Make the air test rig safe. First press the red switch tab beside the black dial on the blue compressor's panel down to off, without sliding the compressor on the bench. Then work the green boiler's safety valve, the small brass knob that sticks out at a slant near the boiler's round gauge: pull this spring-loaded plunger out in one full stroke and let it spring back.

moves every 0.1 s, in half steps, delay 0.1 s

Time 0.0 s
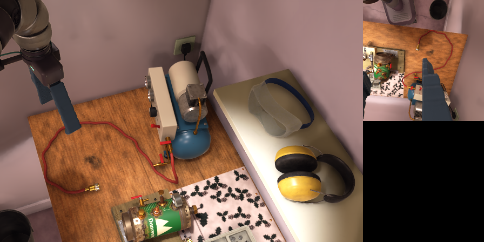C555 R441735411500600500436500577116e427638357

R500496496
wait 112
R508500500500498498493
R520506507500496496473
R539514515498490494500
R557522524496484490465
R573532533497478486500
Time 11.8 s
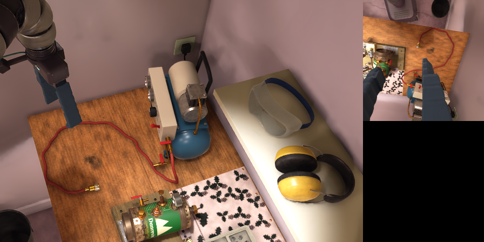C555 R447737414504600499432503573086e430641363

R579540535497472482460
R579542535497470480473
R575544533497470478464
R571540533497470478500
R567542533497468478476
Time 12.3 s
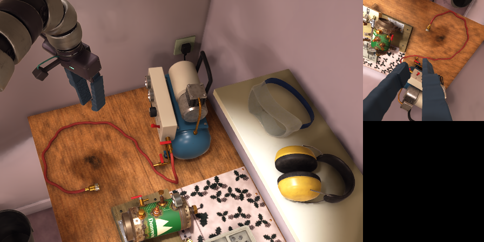C555 R468749425520598496417519552016e434653376

R565542530497468478500
R563542528497468478500
R561542528497468478500
R561546526497468478500
R561546530499468480500
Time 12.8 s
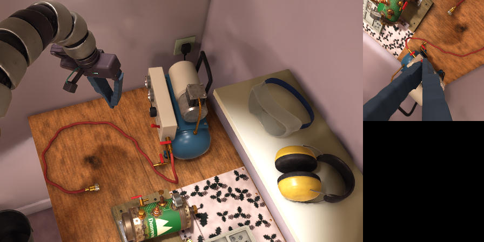C555 R485763433539592499411538525000e436665385

R559546528499468480500
R563552528497468478500
R563558528497468478500
R561564528497468480500
R561566528499468480500
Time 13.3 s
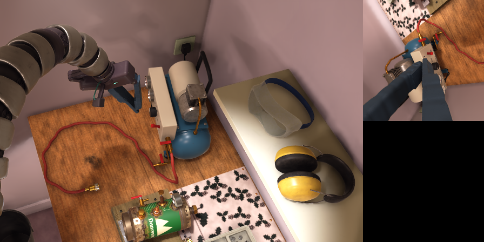C555 R503778442554584508416555497000e440681392

R553566522499472484500
R540556513498478488500
R526538509500486492500
R514524501502492494500
R504510498
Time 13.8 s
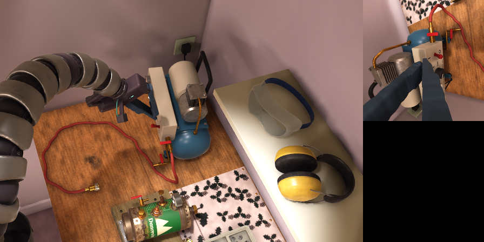C555 R514793448562577516425564480000e444694395

hold
R500496498
hold
hold
hold
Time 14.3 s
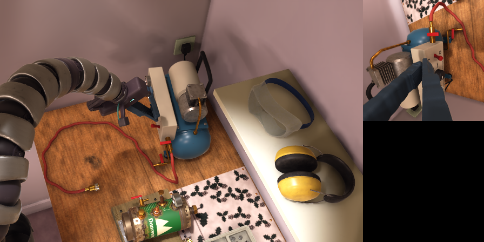C555 R514794448562576517426564479000e444695394

R500494496
R498492496
hold
R500496496
hold
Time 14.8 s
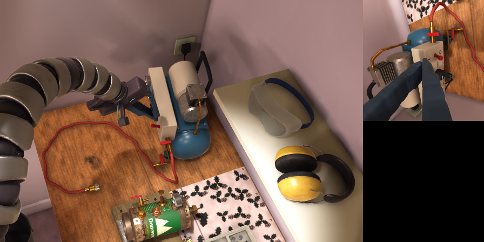C555 R514794448562576518426564479000e444694394

hold
hold
hold
hold
hold
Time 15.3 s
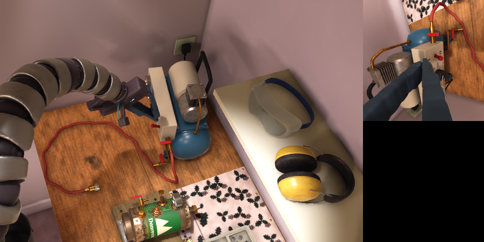C555 R514794448562577517426564479000e444694394

hold
hold
hold
hold
hold
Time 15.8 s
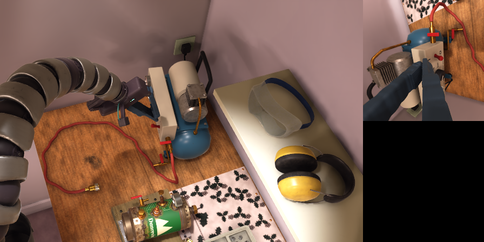C555 R514794448562577517426564479000e444694394

hold
hold
hold
hold
hold
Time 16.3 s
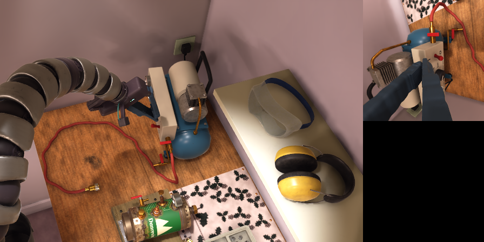C555 R514794448562577517426564479000e444694394

hold
hold
hold
hold
hold
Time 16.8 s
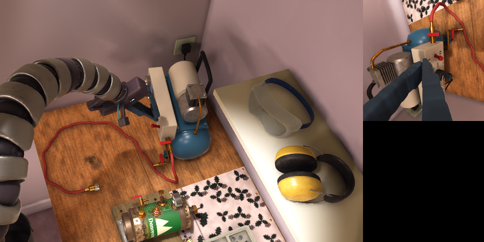C555 R514794448562577517426564479000e444694394

hold
hold
hold
hold
hold
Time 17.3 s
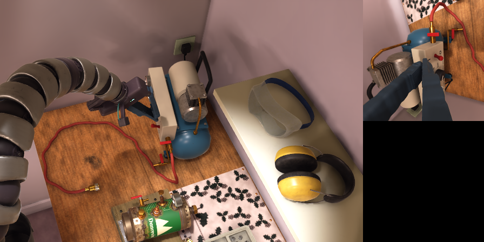C555 R514794448562577517426564479000e444694394

hold
hold
hold
hold
hold
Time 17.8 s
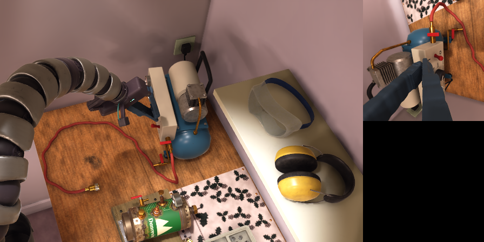C555 R514794448562577517426564479000e444694394

hold
hold
hold
hold
hold
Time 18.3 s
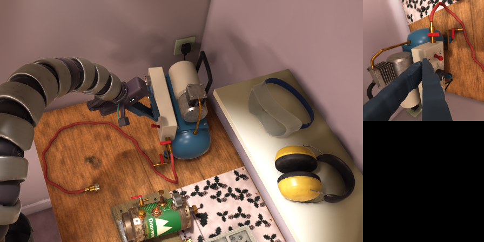C555 R514794448562577517426564479000e444694394

hold
hold
hold
hold
hold
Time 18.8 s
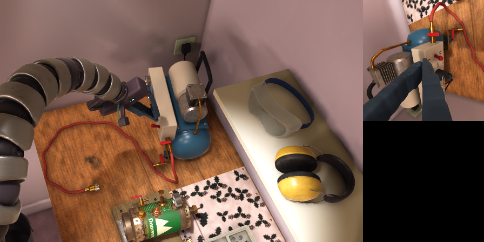C555 R514794448562577517426564479000e444694394

hold
hold
hold
hold
hold
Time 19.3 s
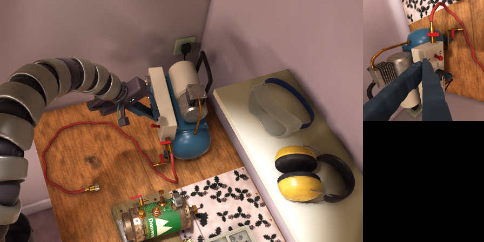C555 R514794448562577517426564479000e444694394

hold
hold
hold
hold
hold
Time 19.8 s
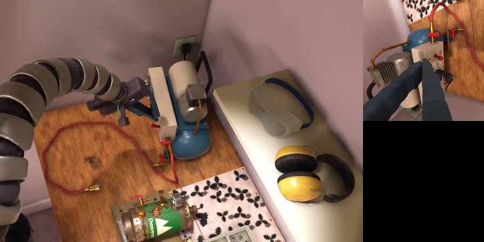C555 R514794448562577517426564479000e444694394

hold
R496502496
R494508494
R492518494500502500500
R492528494500504500500
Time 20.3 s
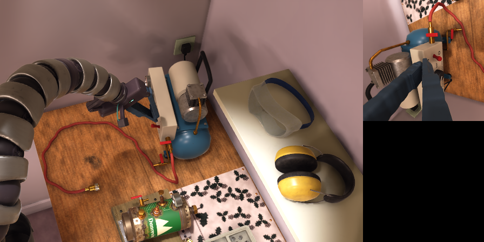C555 R513796447562576517426564479000e443696394

R494532496
R496532496
R496532496
R498532494
R500526494
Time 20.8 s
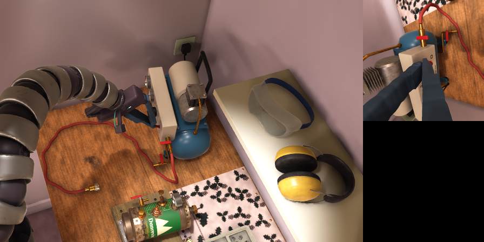C555 R512805447562576516426564481000e444704396

R502518496
R506510496
hold
hold
hold
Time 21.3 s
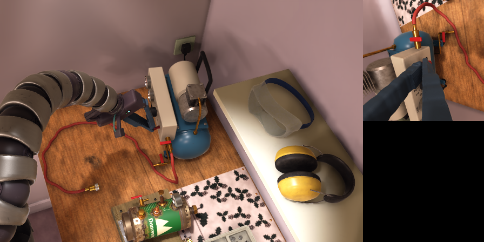C555 R512809447562577516426564480000e445707396

hold
hold
hold
R496494496
hold
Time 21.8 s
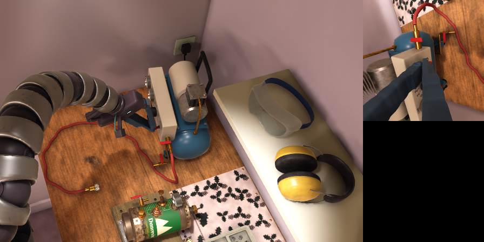C555 R512809447562577516426564481000e444706396

R498496498
hold
hold
R496486496
R494474494
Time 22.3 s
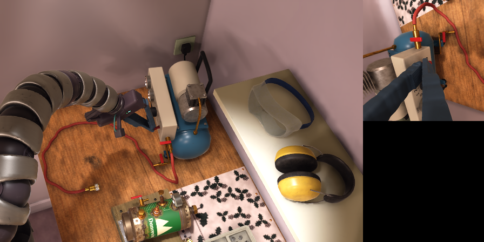C555 R512809447562577516426564480000e443705396

R491458486498502502500
R489442478494502508500
R487428461487502514500
R490426442481502519500
R493444426477504523500
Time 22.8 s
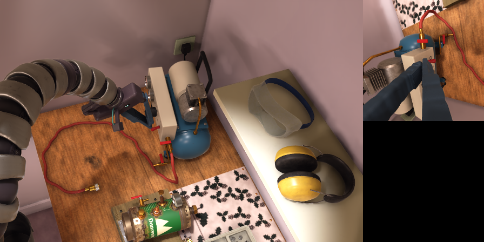C555 R509795440557582511422558477000e444688392

R499458418475504525510
R503472414475504527509
R505484412473504527520
R505494412473504527500
R509500410473504527526
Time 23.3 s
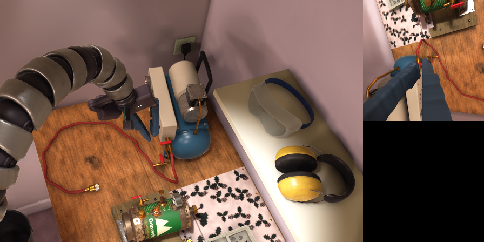C555 R510787418535593491410531469018e459677384

R514508404473504525500
R512516402475504523500
R509520412479504519500
R507518430483502515500
R504514452490500510500
